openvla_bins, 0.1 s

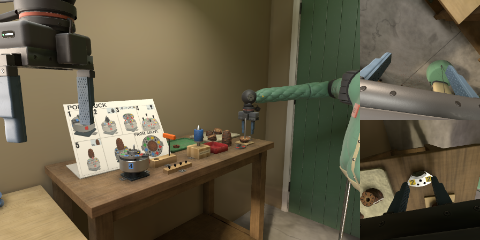R 410 70 1470, 1 99 15, 74 9 -67, 45. L -168 4 332, 1 99 16, 30 -15 94, 110. Base. Camera 350, -1 -99 -16

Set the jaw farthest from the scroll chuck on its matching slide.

128 135 129 128 128 128 103 128 128 128 128 128 128 255 128 128 128
